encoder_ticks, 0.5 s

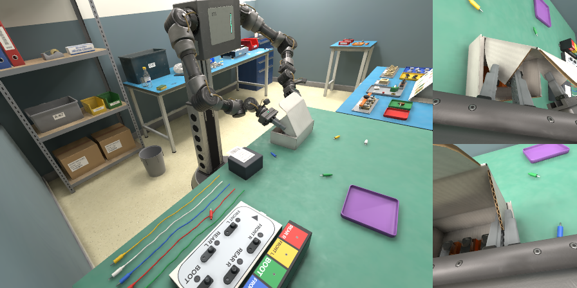R joints 33 18 -95 83 64 -50 -140, 572 -123 111, 92 -3 -40, -3 -100 0, 2. L joints 48 35 -94 97 3 -31 -75, 560 83 135, 62 -52 -58, -21 -83 52, 21. Torso joints 918. Base. Camera 941 -1015 645, -58 61 -54, 77 63 -11
2418,2256,963,2991,2781,1479,458,2,2597,2442,982,3152,2079,1695,1190,21,918,0,0,2048

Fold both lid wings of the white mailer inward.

2392,2233,927,2908,2844,1585,463,0,2561,2441,962,3143,2189,1710,1086,21,918,0,0,2048
